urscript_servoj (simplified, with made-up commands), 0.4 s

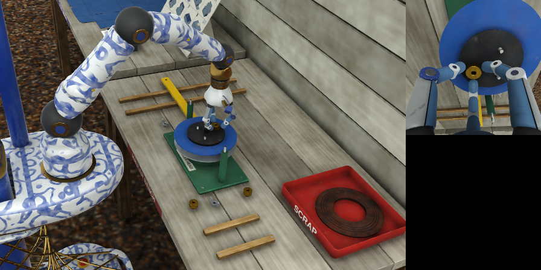R joints 14 32 22 95 -14 56 -133, 546 13 139, 0 0 -100, -82 57 0, 33, tips 0 -24 146, 22 12 146, -21 12 147. Torso joints 496. Base. Camera -40 -1127 1063, 34 72 -61, 92 -39 6
servoj([0.2502, 0.5565, 0.3771, 1.6590, -0.2370, 0.9715, -2.3202])
rq_move(195)
set_thumb([0.000, -0.024, 0.146])
set_index([0.022, 0.012, 0.146])
set_middle([-0.021, 0.012, 0.147])
set_torso([0.496])
set_base([0.000, 0.000, 0.0000])

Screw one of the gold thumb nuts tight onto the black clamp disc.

servoj([0.2924, 0.5708, 0.4349, 1.6588, -0.2793, 0.9751, -2.6133])
rq_move(196)
set_index([0.021, 0.012, 0.146])
set_middle([-0.021, 0.012, 0.146])
